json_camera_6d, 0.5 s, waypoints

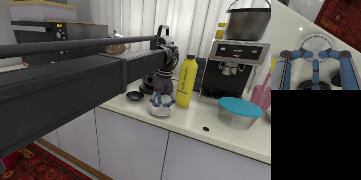R 122 76 669, -4 91 41, -89 -22 40, 18, tips 0 -18 132, 14 8 132, -14 8 132. Camera 1154, 4 -91 -41
{"arm": {"position": [0.122, 0.076, 0.669], "rotation": [-0.455, 0.352, -0.818, -0.890, -0.219, 0.400], "gripper": 0.018, "thumb": [0.000, -0.018, 0.132], "index": [0.014, 0.008, 0.132], "middle": [-0.014, 0.008, 0.132]}}

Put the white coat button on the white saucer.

{"arm": {"position": [0.120, 0.095, 0.678], "rotation": [-0.454, 0.354, -0.818, -0.890, -0.219, 0.400], "gripper": 0.003, "thumb": [0.000, -0.013, 0.130], "index": [0.009, 0.003, 0.128], "middle": [-0.009, 0.004, 0.128]}}
